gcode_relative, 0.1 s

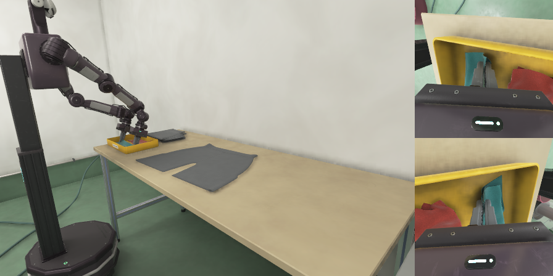R 456 -96 24, -39 0 -92, -92 0 39, 4. L 452 141 25, -39 4 -92, 92 0 -39, 3. Base. Camera -177 -1662 455, 61 76 -24, 77 -64 -5

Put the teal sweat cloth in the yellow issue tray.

T1 G91 G1 X0.0 Y0.0 Z1.0 A0.0 B0.0 C0.0 S1.9
T2 G91 G1 X0.0 Y0.0 Z0.0 A0.0 B0.0 C0.0 S1.4
